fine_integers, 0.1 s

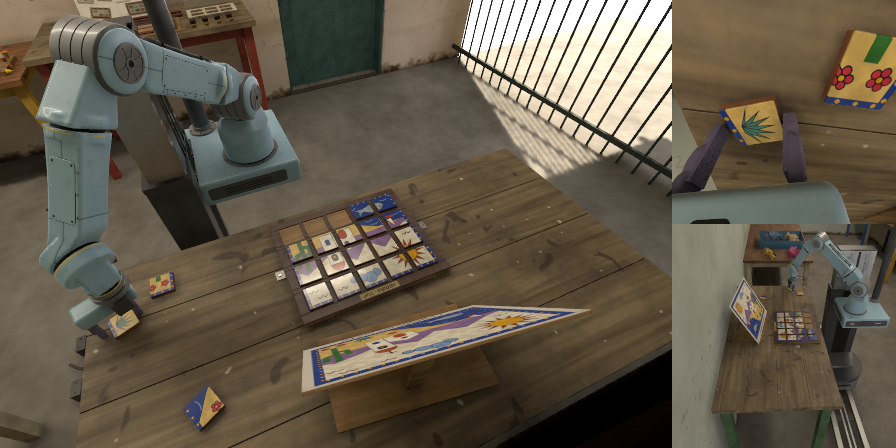R -287 -418 18, 0 1 -100, 93 37 0, 62. Base. Camera 8 -899 656, 22 63 -75, 93 -37 -4
-28737,-41834,1757,-17525,-25991,-106,6224,0,0,0

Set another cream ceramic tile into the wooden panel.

-28735,-41833,1457,-17527,-25987,-90,4824,0,0,0
